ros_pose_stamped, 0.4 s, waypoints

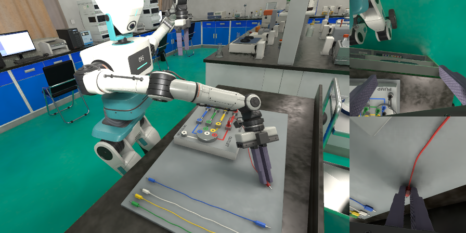R 700 -295 27, 30 -49 -82, 85 52 0, 11. L 260 320 306, 0 0 -100, 0 100 0, 128. Base. Camera 584 -778 558, -31 79 -52, 95 31 -8
right_pose: {position: {x: 0.7004, y: -0.2948, z: 0.0267}, orientation: {x: 0.467, y: 0.831, z: -0.147, w: 0.264}}
right_gripper: {position: 0.0110}
left_pose: {position: {x: 0.2598, y: 0.3201, z: 0.3055}, orientation: {x: -0.001, y: 1.000, z: 0.000, w: 0.001}}
left_gripper: {position: 0.1280}
base: {forward: 0.0000, left: 0.0000, turn_left: 0.000}

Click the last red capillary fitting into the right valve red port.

right_pose: {position: {x: 0.6971, y: -0.2926, z: 0.0462}, orientation: {x: 0.467, y: 0.832, z: -0.148, w: 0.263}}
right_gripper: {position: 0.0000}
left_pose: {position: {x: 0.2605, y: 0.3199, z: 0.3055}, orientation: {x: -0.001, y: 1.000, z: 0.000, w: 0.001}}
